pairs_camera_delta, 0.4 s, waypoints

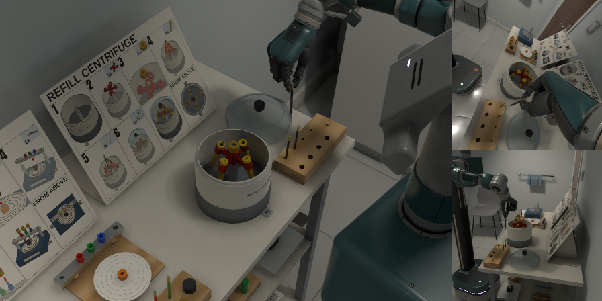R 145 -145 1380, 5 73 68, -78 46 -43, 0, tips 15 37 124, 17 54 126, 7 44 71, -10 40 63, -21 39 57. Base. Camera 1169, 1 -68 -74

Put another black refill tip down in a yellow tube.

position x=-126 y=+56 z=-83 rotation rx=-11.5 ry=-3.7 rz=-16.0 thumb thumb_x=+1 thumb_y=+3 thumb_z=-1 index index_x=+0 index_y=-3 index_z=-1 middle middle_x=+0 middle_y=+0 middle_z=+1 ring ring_x=+0 ring_y=+0 ring_z=+0 little little_x=+0 little_y=+0 little_z=+0 | base forward=+0 left=+0 turn_left=+0.0
